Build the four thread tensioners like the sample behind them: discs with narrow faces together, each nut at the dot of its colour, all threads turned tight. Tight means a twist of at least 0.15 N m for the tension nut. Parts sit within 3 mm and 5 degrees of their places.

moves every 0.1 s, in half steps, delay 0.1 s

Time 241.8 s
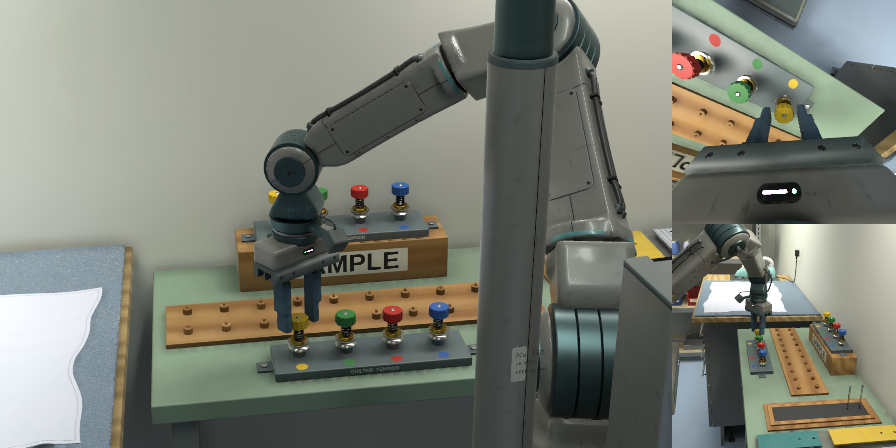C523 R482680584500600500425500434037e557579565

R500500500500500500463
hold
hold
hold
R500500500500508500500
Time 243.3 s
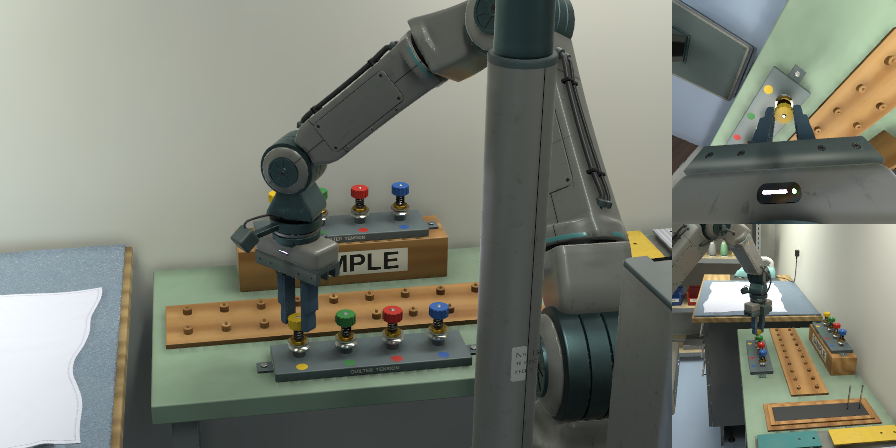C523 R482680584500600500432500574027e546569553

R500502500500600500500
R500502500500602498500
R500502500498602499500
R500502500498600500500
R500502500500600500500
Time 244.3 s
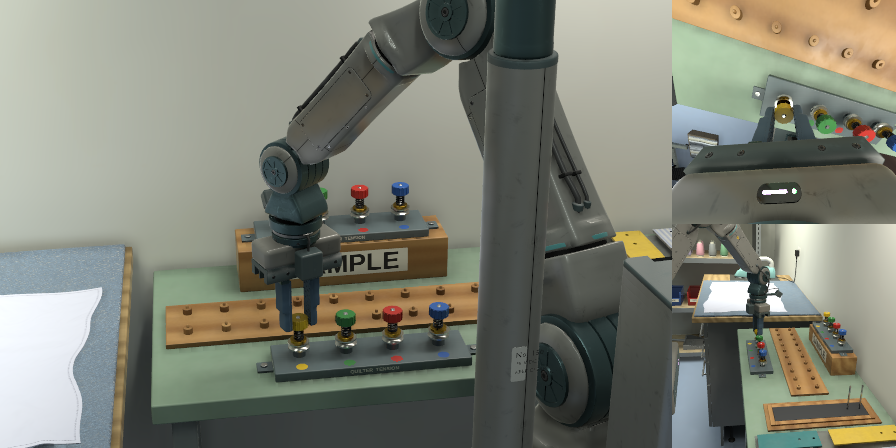C523 R482680583500600500591500542027e532564540

R500502500500552500500
R500502500500550500500e495502497
R500502502500550500500
R500502502500550500500
R500502502500552500500
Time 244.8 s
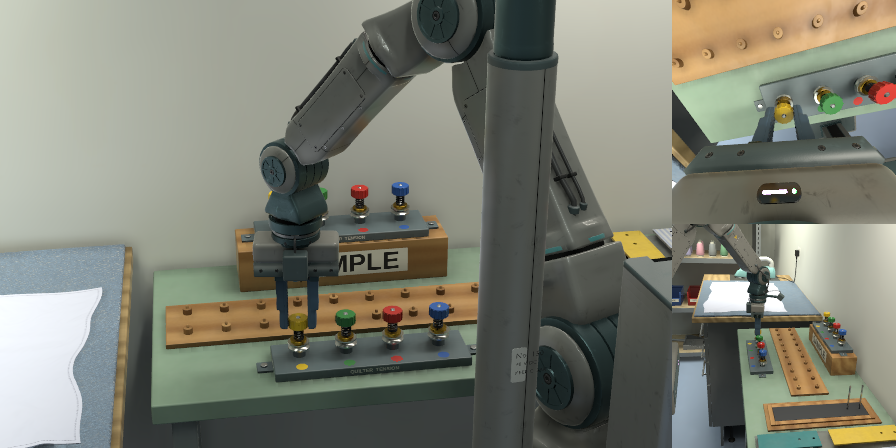C523 R482680583500600500600500494027e530564538

R500502502500550500500
R500502502500536500500
R500500500500488500500
hold
hold
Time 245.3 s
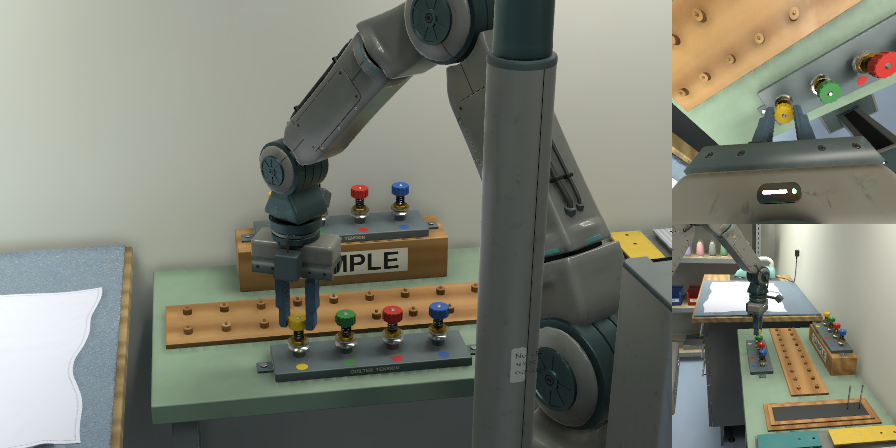C523 R482680583500600500597500475026e528563536

hold
hold
R500500500500500500516
hold
hold
hold
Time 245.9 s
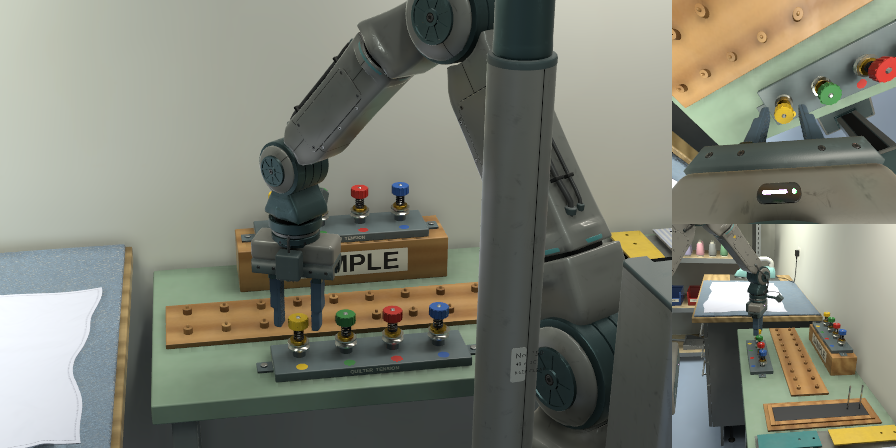C523 R482680583500600500597500476042e528563537

R500494500
R500480500
R502458500
R501432496
R501416489
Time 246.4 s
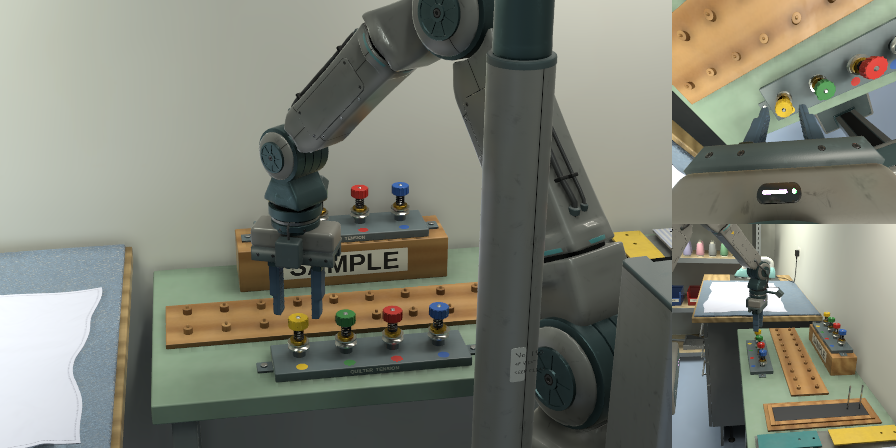C523 R482673583500600500597500476042e530562535

R503412481
R504420474
R503440470
R503464472
R502484485
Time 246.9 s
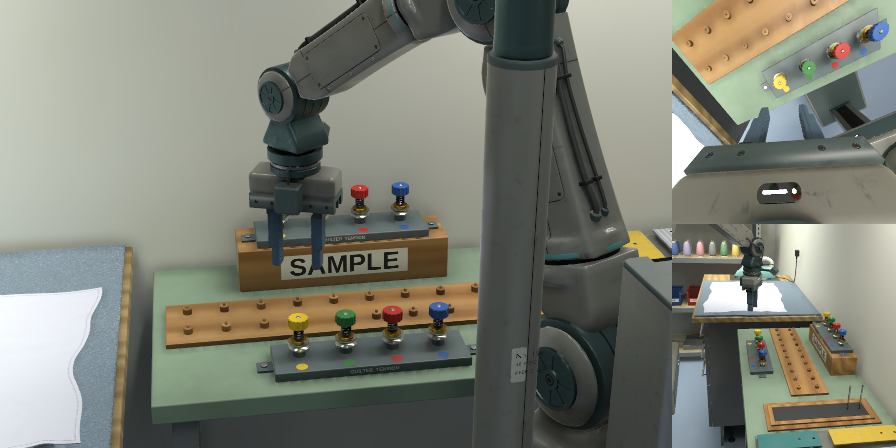C523 R482653577500600501597500476042e537555523

hold
hold
hold
hold
hold
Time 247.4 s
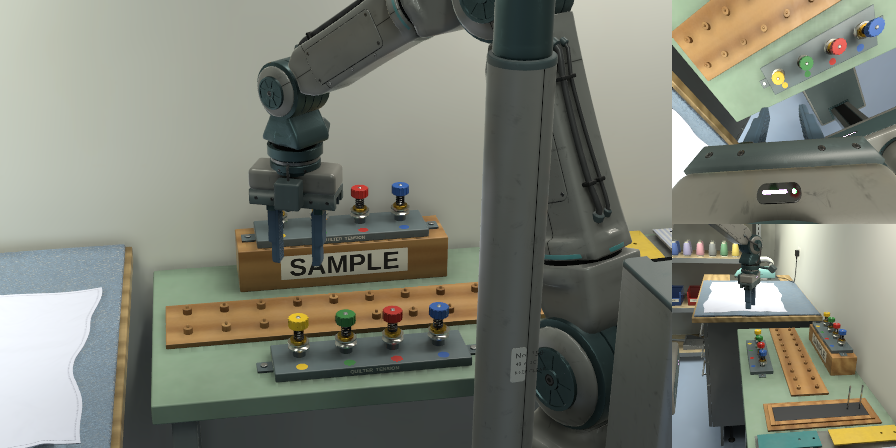C523 R482652576500600500597500476042e538554521

hold
hold
hold
hold
hold
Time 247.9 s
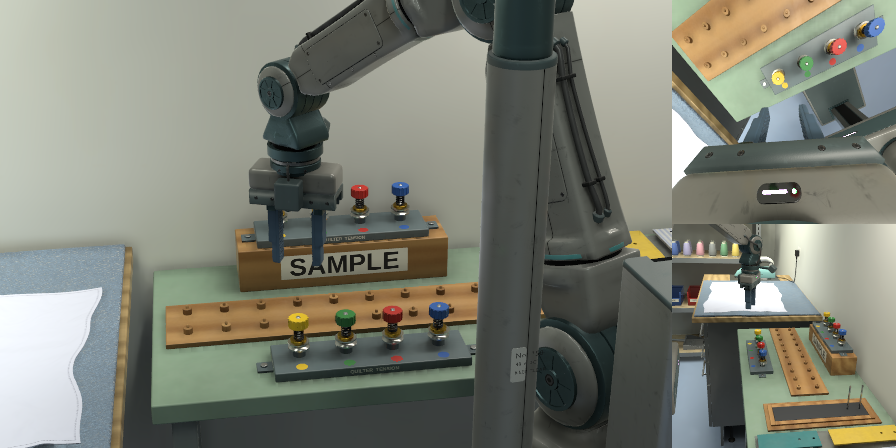C523 R482652576500600500597500476042e538554521

done
